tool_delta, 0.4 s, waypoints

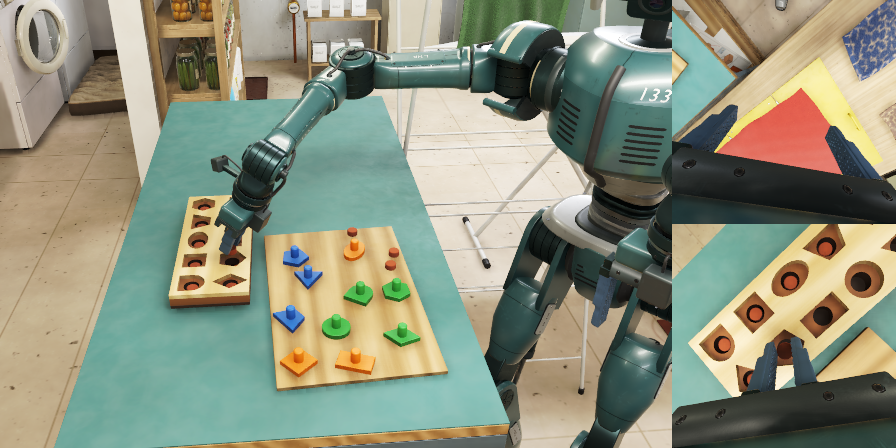R -198 688 1026, -38 91 19, 43 -1 90, 19. L 360 516 570, 0 100 0, 69 0 -73, 110. Base. Camera 755, 0 53 85, 100 0 0

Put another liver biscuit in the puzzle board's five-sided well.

R500499504500501500499 L500500500 B500500500
